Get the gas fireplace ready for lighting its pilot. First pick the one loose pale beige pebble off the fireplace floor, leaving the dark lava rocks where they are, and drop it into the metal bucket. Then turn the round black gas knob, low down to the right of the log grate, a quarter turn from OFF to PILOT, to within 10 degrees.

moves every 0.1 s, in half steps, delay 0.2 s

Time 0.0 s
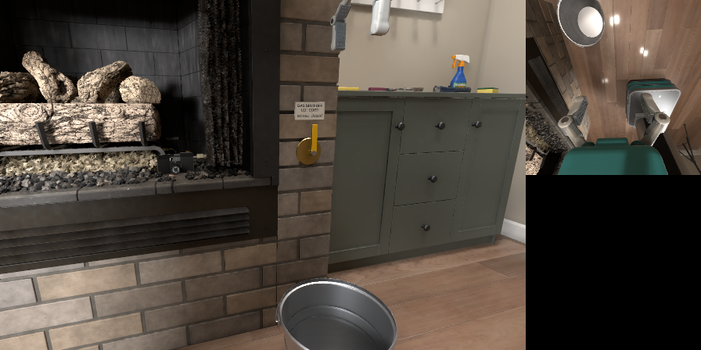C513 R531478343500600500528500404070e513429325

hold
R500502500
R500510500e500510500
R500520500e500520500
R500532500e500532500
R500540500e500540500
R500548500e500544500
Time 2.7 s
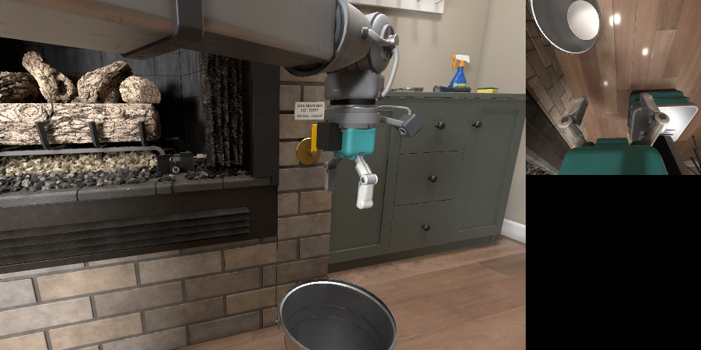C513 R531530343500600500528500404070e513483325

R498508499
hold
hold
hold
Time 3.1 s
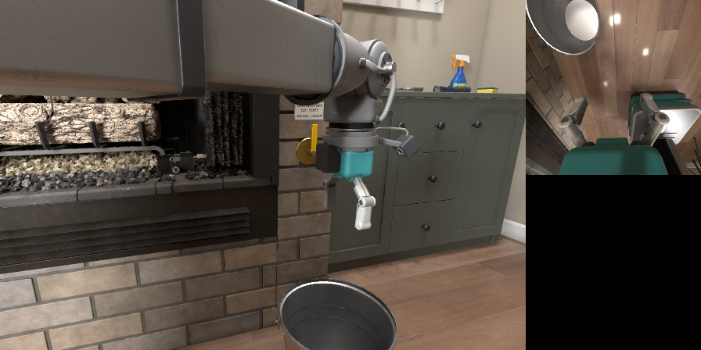C513 R531535343500600500528500404070e513486325

R485500515500498500500
R469500531500494500500
R452500546500488500500
R440500559500484500500
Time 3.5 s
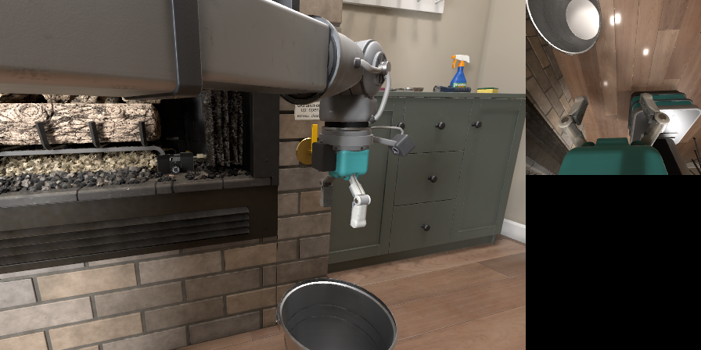C513 R528535346500600500530500405070e510486328

R428500568500480500500
R424500572500478500500
R423500574500474500500
R422500576500472500500
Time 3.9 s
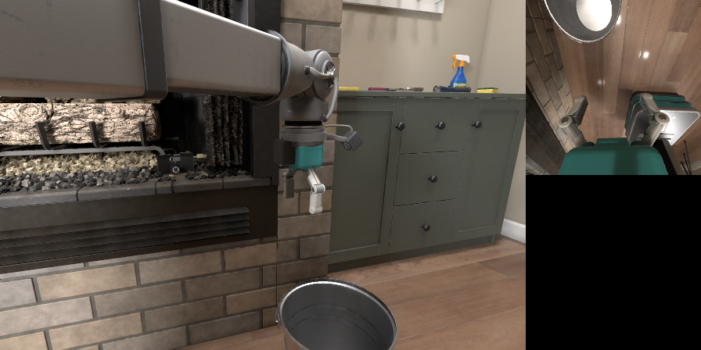C513 R513535360500600500543500410070e498486340

R422500576502470501500
R423500574502468501500
R423500574500466500500
R421500573500464500500
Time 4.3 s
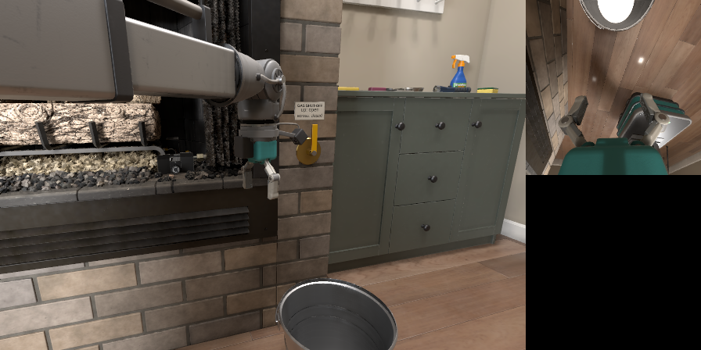C513 R496535376500600500562500421070e483486354

R420500575499462502500
R423500574501460503500
R422502576502458501500
R422500576500458500500
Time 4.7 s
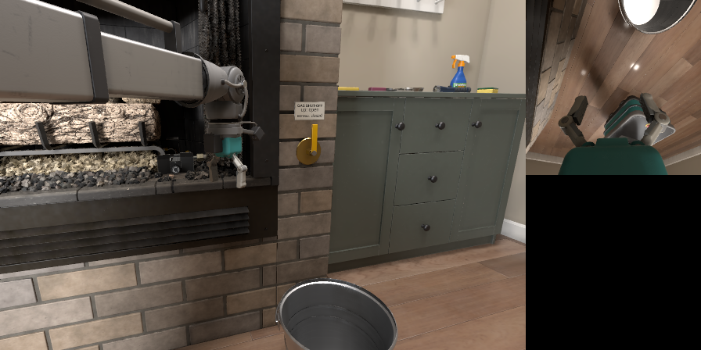C513 R479535392500600500581500442070e469486369

R422500576500456500500
R425498575502454501500
R424500577502454501500
R425500578500454500500
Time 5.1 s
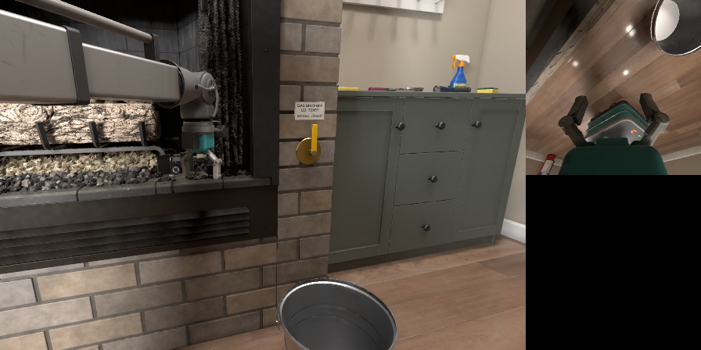C513 R462535408500600500596500471070e455486384

R425500578500452500500
R428500577500452500500
R435500572500458500500
R446500564500464500500
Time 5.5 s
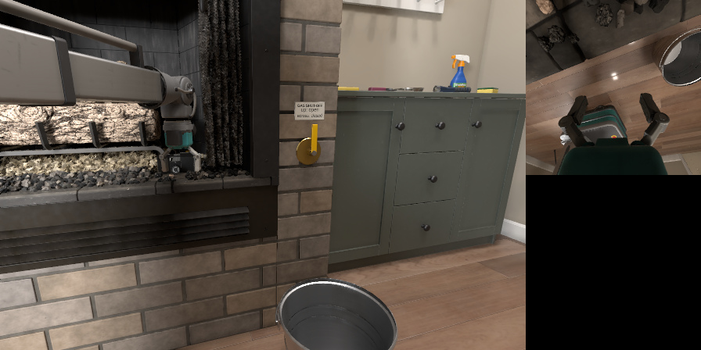C513 R446535424501600500600500506070e441486400

R459500550501472503500
R470500538501480503500
R484500521500490500500
R496500507
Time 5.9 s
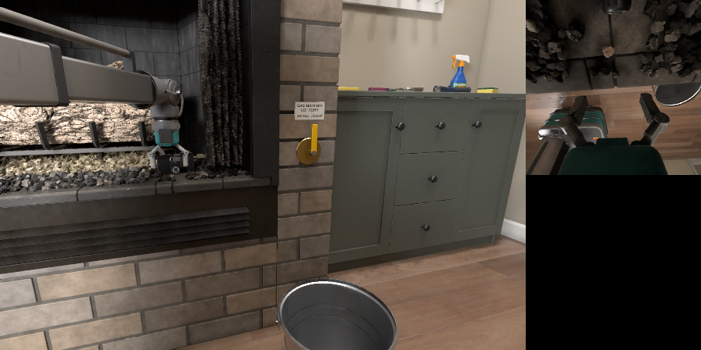C513 R437535436500600500596500528070e433486411

hold
hold
R497500519502500501465
R492500539
R492500548500502500500
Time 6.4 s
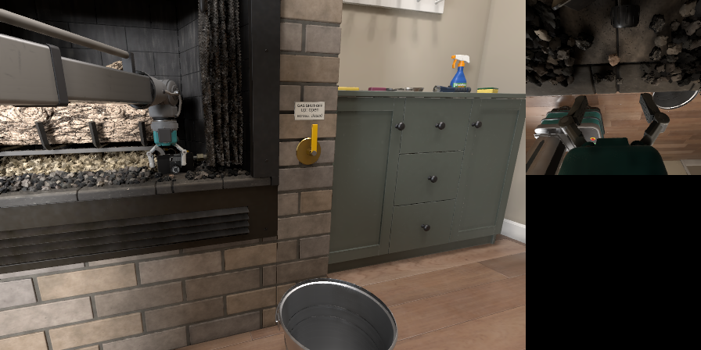C513 R436535437500600500596500529070e432486413

R493500542
R495500525500502500500
hold
hold
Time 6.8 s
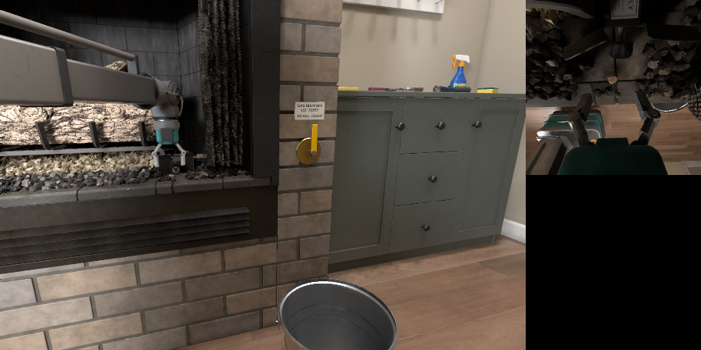C513 R434535446500600500596500528050e431486421

hold
hold
R500510500e500510500
R500526500e500526500
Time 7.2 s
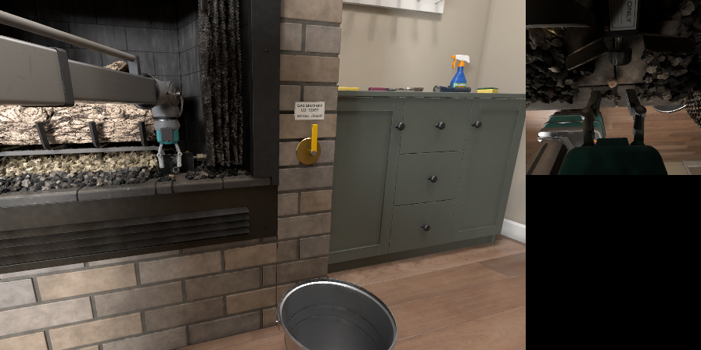C513 R434535446500600500596500528035e431486421

R500538500e500538500
R500538500e500538500
R500526500e500526500
hold
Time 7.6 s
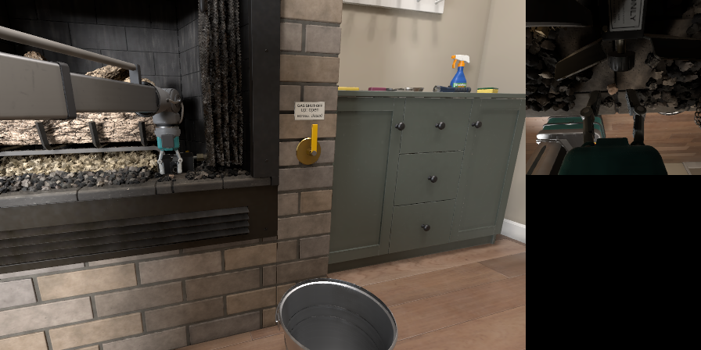C513 R434541446500600500596500528035e431493421

hold
hold
hold
R500498500500500500465
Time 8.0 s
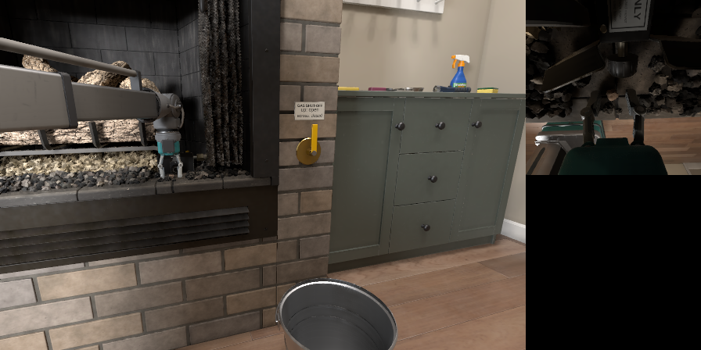C513 R434543446500600500596500528035e431494421

hold
hold
hold
hold
hold
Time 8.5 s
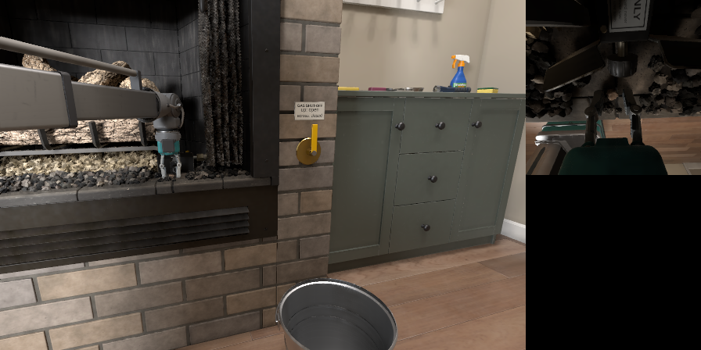C513 R434542446500600500596500528018e431494421

hold
hold
hold
hold
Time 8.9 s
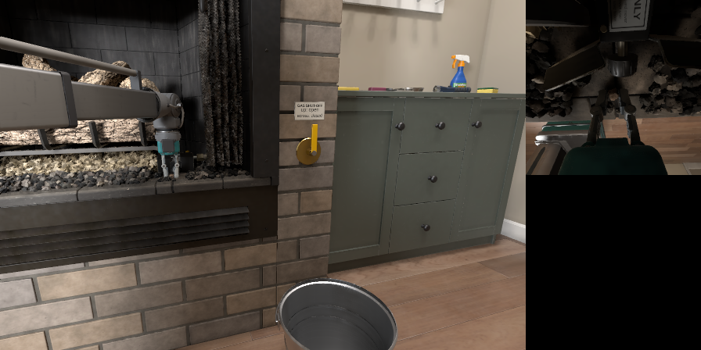C513 R434542446500600500596500528015e431494421

R500496500
R500484500e500484500
R500466500e500468500
R498456499e500458500
R498456499e500458500
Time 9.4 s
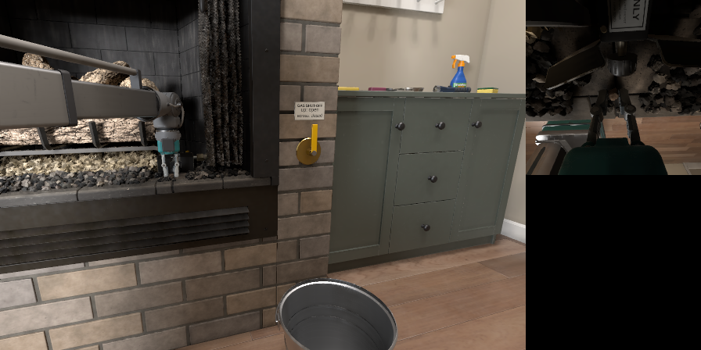C513 R434540446500600500596500528015e431490421

R500468500e500468500
hold
hold
R501502498
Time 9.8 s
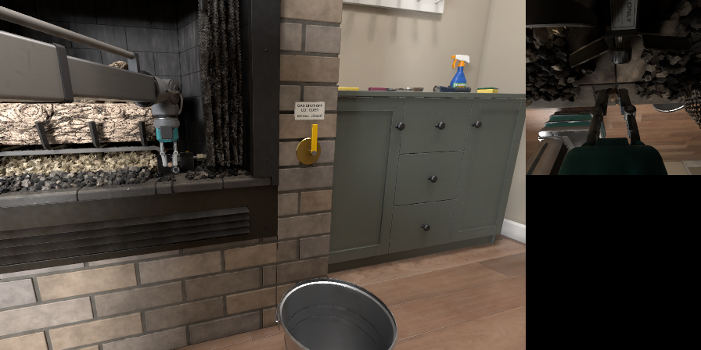C513 R434532446500600500596500528015e430484421

R511500483
R524498465
R539498446
R550500434
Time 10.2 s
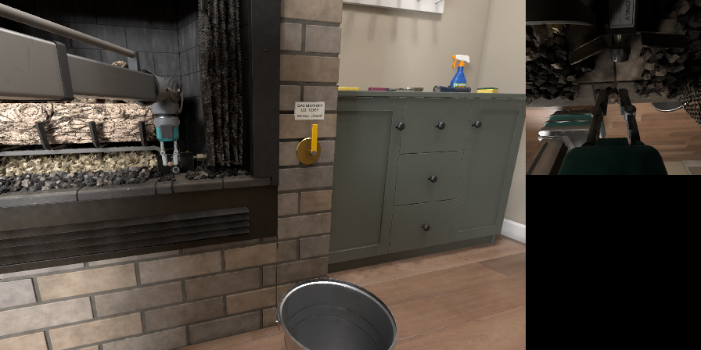C513 R436533444500600500596500528015e433484418

R565500428500504500500
R574500429497510501500
R584500434496520500500
R590500444496532500500
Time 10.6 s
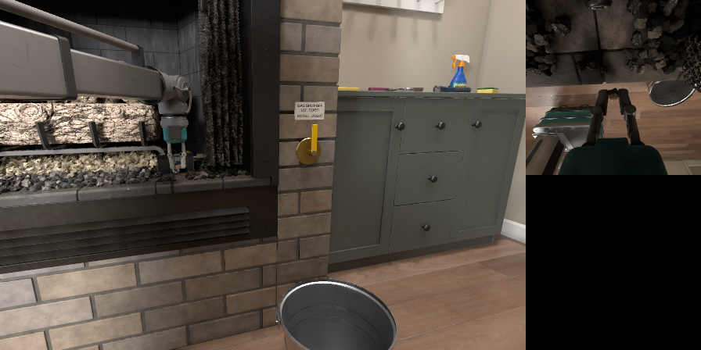C513 R448533430500600501597500526015e444484404

R595500456493540501500
R598498463492544502500
R600498468493546501500
R601498469493544501500
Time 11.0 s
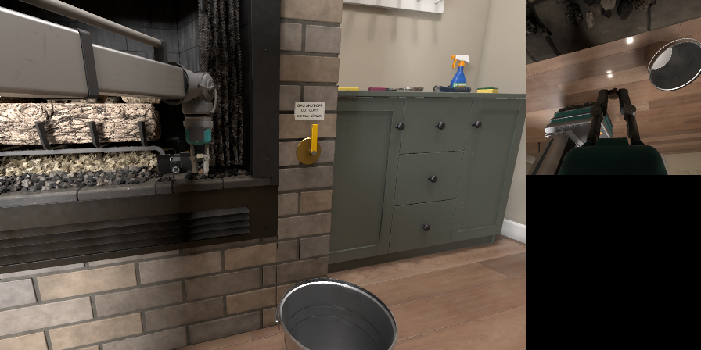C513 R467533419498600496600502501015e463484396

R602498472493540501500
R603500475493536501500
R603500475496532500500
R603498475496530500500
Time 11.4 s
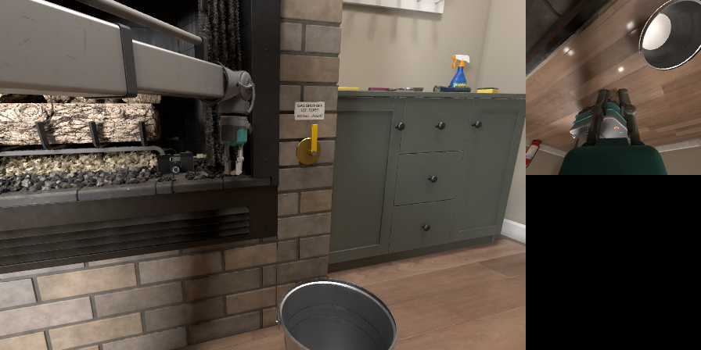C513 R489532412495600492595502470015e484484393

R601498474496526500500
R602498472496522500500
R601500471497518501500
R599498470497514501500
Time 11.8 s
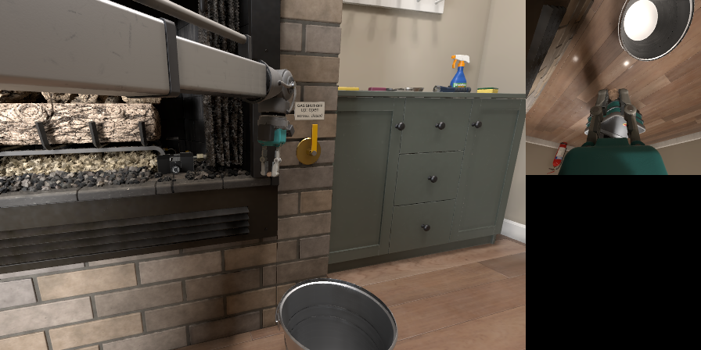C513 R511532407493599490587501451015e505484390

R591500472498510499500
R578500474498508499500
R561500481
R544498486
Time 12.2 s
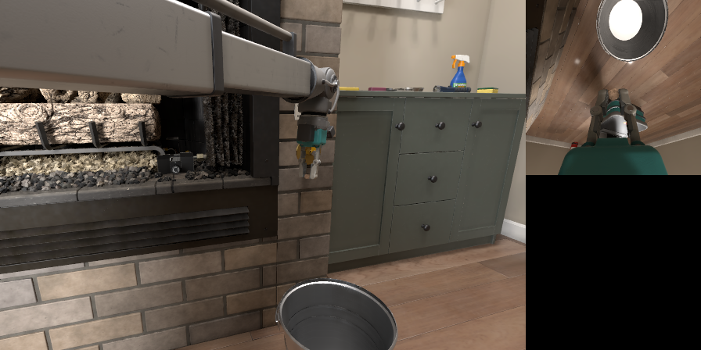C513 R532532401492599489582501442015e523484385

R523498492
R506500497
hold
hold
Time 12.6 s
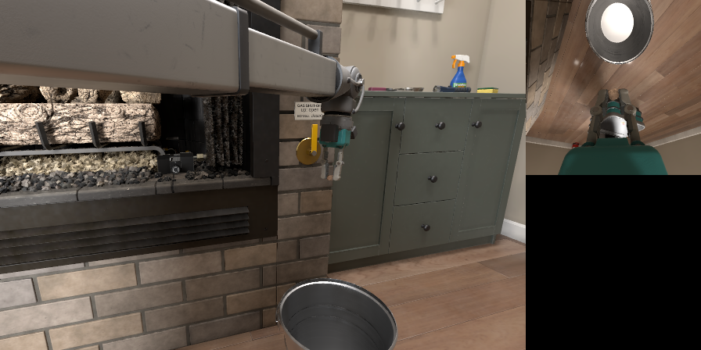C513 R540532398491599489581500441015e529484384

hold
R500504500
R500512500e500512500
R500522500e500522500
R500530500e500530500
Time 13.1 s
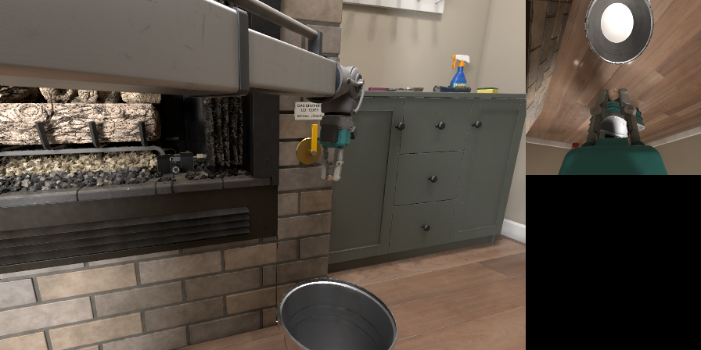C513 R540533398492599489581500441015e529485384

R500538500e500538500
R500546500e498542499
R500554500e498546499
R500558500e498544499
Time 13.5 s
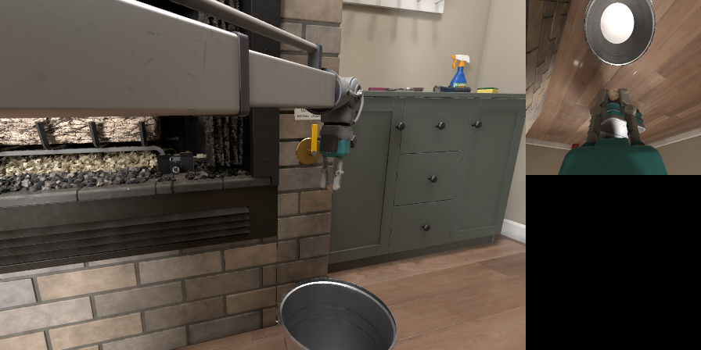C513 R540540398492599489581500441015e529493384

R500558500e498544499
R500556500e498544499
R500558500e498544499
R500556500e500544500
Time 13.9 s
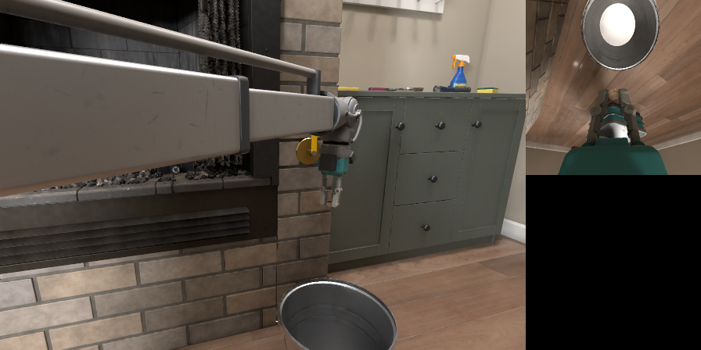C513 R540550398492599489581500441015e528503384

R500556500e500544500
R500556500e500544500
R500556500e498544499
R500556500e498544499
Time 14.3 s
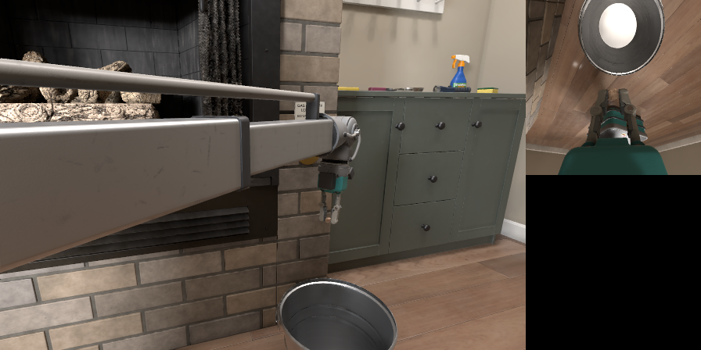C513 R540560398492599489581500441015e528513384

R500556500e498544499
R500556500e498544499
R500556500e498544499
R500558500e498544499
